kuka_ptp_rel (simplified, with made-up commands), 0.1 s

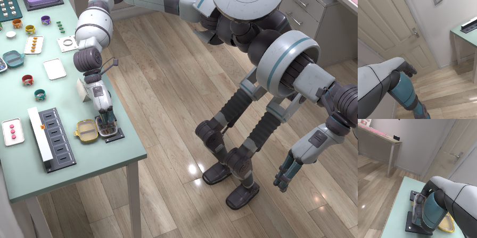R joints 120 67 -92 117 108 -45 -22, 638 -168 822, -9 18 -98, 43 89 12, 1, tips 24 43 133, 27 74 135, 8 54 93. L joints -10 71 92 132 94 -98 24, 421 511 1088, 0 0 -100, -100 0 0, 119, tips 21 14 152, 30 -130 154, 6 -130 154. Torso joints 286. Base. Camera 1146 823 2066, -44 -50 -74, -79 62 4

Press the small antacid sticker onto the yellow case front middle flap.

R: PTP_REL {A1 -0.42, A2 -0.43, A3 0.64, A4 -0.95, A5 1.94, A6 -1.51, A7 -3.17}
R: GRIP(0.7)
L: PTP_REL {A1 0.00, A2 0.06, A3 0.01, A4 -0.02, A5 0.00, A6 -0.01, A7 0.04}
